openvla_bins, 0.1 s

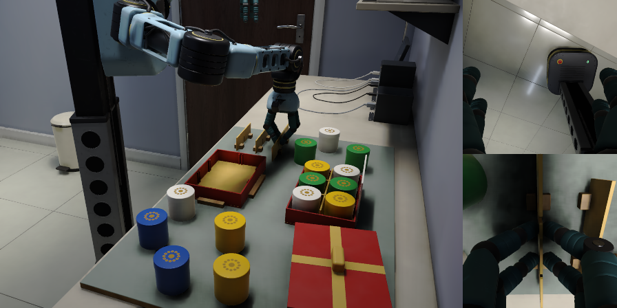R 138 -47 1099, 0 90 43, -94 -15 32, 0, tips 19 -8 132, 19 9 132, -19 9 131, -19 -9 131. L 64 -511 1467, 0 90 43, 7 43 -90, 112, tips 19 66 131, 19 -66 131, -19 -66 131, -19 66 131. Base. Camera 475, 0 -90 -43

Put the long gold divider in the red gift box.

128 128 128 128 128 128 0 128 129 127 128 127 127 128 127 127 128 129 127 128 128 128 128 128 128 255 128 128 128 128 128 128 128 128 128 128 128 128 128 128 128
